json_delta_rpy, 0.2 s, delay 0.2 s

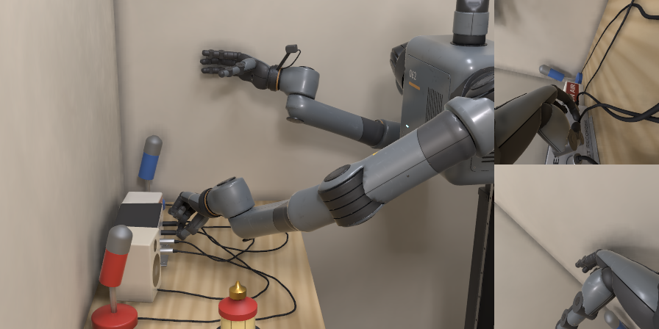R 494 -430 392, 97 24 3, 23 -96 16, 96, tips 17 -13 122, 29 106 124, 6 107 125, -18 107 121. L 612 -229 46, 62 -15 -77, -7 97 -24, 0, tips 17 -36 108, 24 -53 109, 6 -45 63, -14 -43 57. Camera 693 1315 735, -15 -93 -32, -99 16 0

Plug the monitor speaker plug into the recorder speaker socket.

{"right": {"position": {"x": -0.2, "y": -0.1, "z": 0.0}}, "left": {"position": {"x": -0.5, "y": 0.0, "z": 0.1}}}
